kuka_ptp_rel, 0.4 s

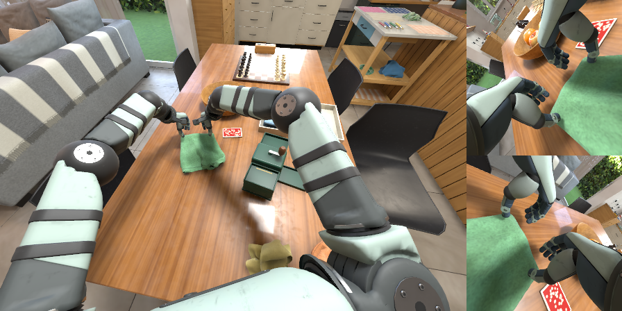R joints 112 2 41 59 31 -18 -28, 670 -50 804, -9 6 -99, 97 22 -8, 37, tips 13 15 104, 18 64 105, 4 64 105, -10 65 102. L joints 101 1 57 36 42 -26 -61, 689 45 804, -10 -3 -99, -89 44 8, 37, tips 13 -15 104, 18 -64 105, 3 -64 105, -10 -64 102. Torso joints 584. Base. Head -15 52. Camera 129 -20 1310, 59 -16 -79, -26 -97 0

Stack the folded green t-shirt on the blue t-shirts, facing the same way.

R: PTP_REL {A1 -0.05, A2 -0.01, A3 -0.01, A4 -0.09, A5 -0.01, A6 -0.05, A7 -0.03}
R: GRIP(37.1)
L: PTP_REL {A1 0.23, A2 0.42, A3 0.31, A4 0.95, A5 0.17, A6 0.42, A7 0.09}
L: GRIP(37.1)
